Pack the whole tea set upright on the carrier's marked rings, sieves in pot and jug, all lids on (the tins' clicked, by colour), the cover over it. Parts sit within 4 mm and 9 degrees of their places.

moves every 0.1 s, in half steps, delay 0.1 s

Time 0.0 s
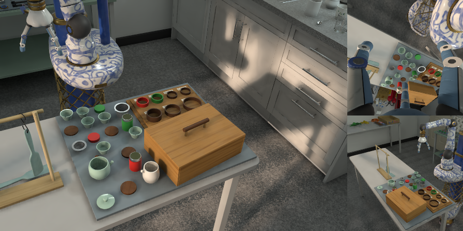C540 R385662541500600500591500543142t500418647i571541647m429541647e378594623

hold
R500496500
R500486500e500486500
R500472500e500470500
R500458500e500458500
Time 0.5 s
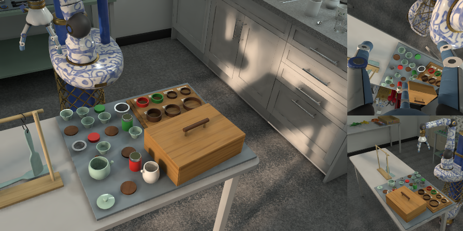C540 R385659541500600500591500543142t500418647i571541647m429541647e378592623

R500448500e500456500
R500446500e500456500
R500454500e500458500
R500458500e500458500
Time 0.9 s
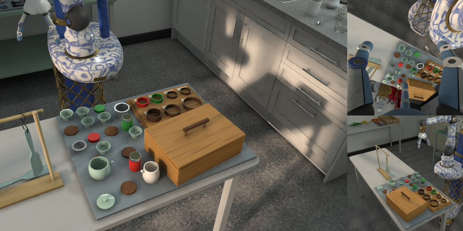C540 R385649541500600500591500543142t500418647i571541647m429541647e378585623

R500458500e500458500
R500460500e500458500
R500456500e500458500
R500458500e500458500
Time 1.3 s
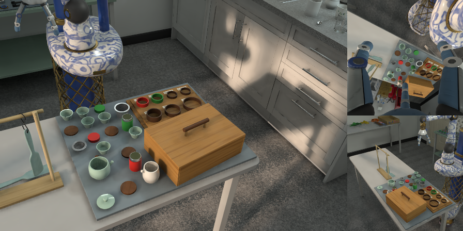C540 R385641541500600500590500543142t500418647i571541647m429541647e378576623

R500458500e500458500
R500460500e500458500
R500462500e500458500
R500468500e501456498
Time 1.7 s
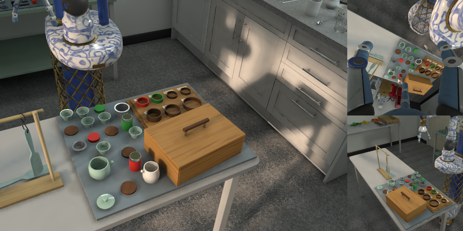C540 R385632541500600500590500543142t500418647i571541647m429541647e378567623

R500482500e501470498
hold
hold
hold
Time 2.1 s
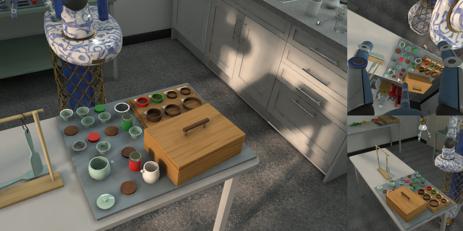C540 R385629541500600500591500543142t500418647i571541647m429541647e378561623

hold
hold
R504516495t500505500i495497500m505497500
R510536489t500511500i491495500m509495500
R514558484t500511500i490494500m510494500
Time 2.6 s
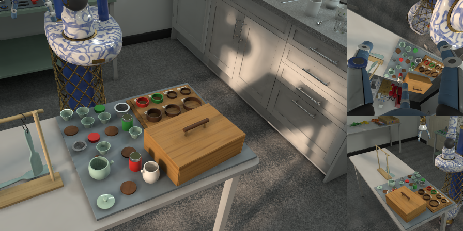C540 R385630541500600500591500542142t500419647i569540647m431540647e379561622

R514570484t500509499i491495499m509495499
R513576485t500507500i491495500m509495500
R513576485t500505500i490495500m510494500
R513576485t500506500i490494500m510494500
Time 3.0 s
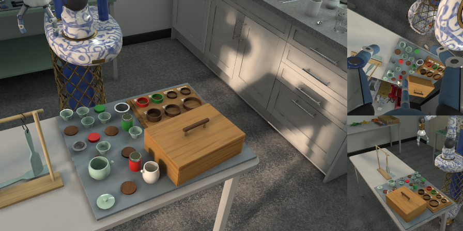C540 R388644538500600501591500542116t500433647i557533647m443533647e385559616

R515576486t500507500i490494500m510494500
R515576486t500508500i490494500m510494500
R513576485t500508500i490494500m510494500
R511576485t500508500i491495500m509495500
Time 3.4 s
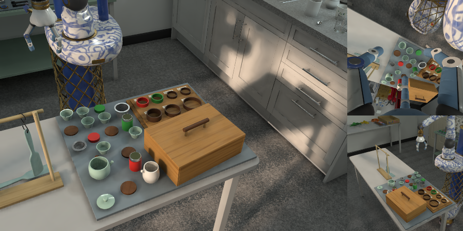C540 R391662535499600500591500542088t500443647i543525647m457525647e403559602

R511576485t500508500i496497500m504498500
R513576485499500497500t500509500i497498500m503498500
R513576485t500510500
R511576485t500510498i485491496m515491496
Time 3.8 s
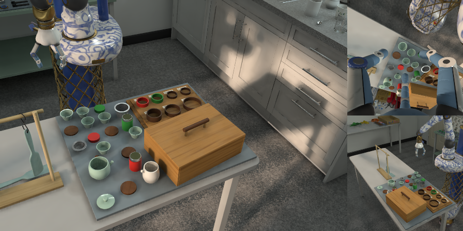C540 R393677532500600500591500542073t500452647i537521647m463521647e414562591

R513576487t500501500i499500500m501500500
R513576487t500501500
R513574485
R513574485e516540440
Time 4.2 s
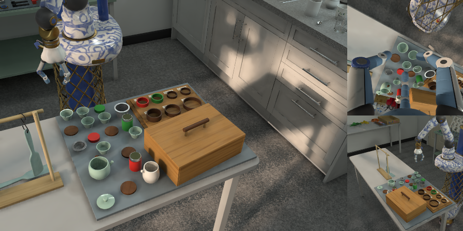C540 R396694529500600501591500542062t500458646i533519646m467519646e420569577

R513576485
R511576485
R511574487e479538443
R510572489e463536446
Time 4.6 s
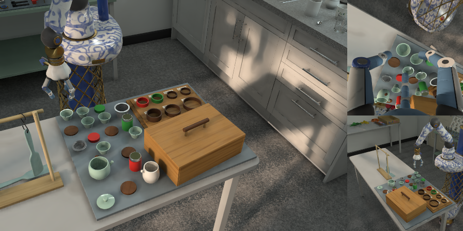C540 R398710526500600501591500542066t500459646i535521647m465521647e422579563

R511568487e458536448
R507550492e468528464
R504530495e477516480
R501512498
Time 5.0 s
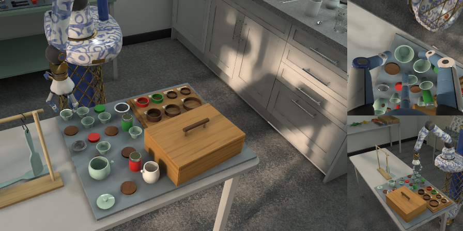C540 R400725524500600501591500542066t500459646i535521647m465521647e416587553

R500502500
hold
hold
hold
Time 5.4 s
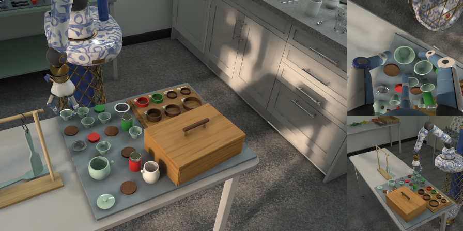C540 R400726524500600500591500542066t500459646i535521647m465521647e414588552

R495508503499500502500
R491516503499502502500
R492524504e478514482
R497526501e478516482
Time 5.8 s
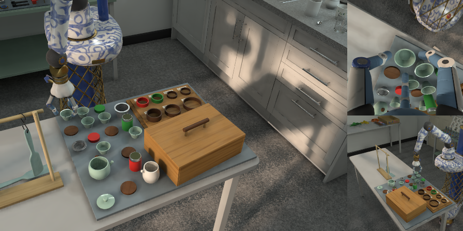C540 R399729524499600500591501542066t500459646i535521647m465521647e413589551

R498516499e487510489
Re497504497
hold
hold
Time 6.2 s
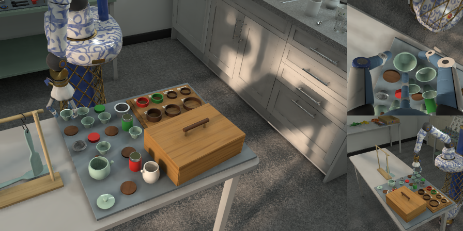C540 R399731524499600500591501542066t500459646i535521647m465521647e411591548

Rt500502500i497498500m503498500
Rt500505500i496497500m504497500
Ri495497500m505497500
Rt500505500i495497500m505497500
Rt500504500i495497500m505497500
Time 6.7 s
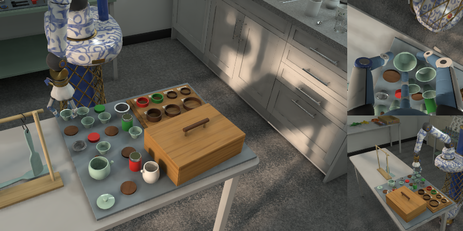C540 R399731524499600500591501542056t500463646i531518647m469518647e411591548

Rt500504500i495497500m505497500
Rt500504500i498499500m505497500
Rt500502499i496498498m504498498
Rt500506498i491495497m508495497
Rm509495497
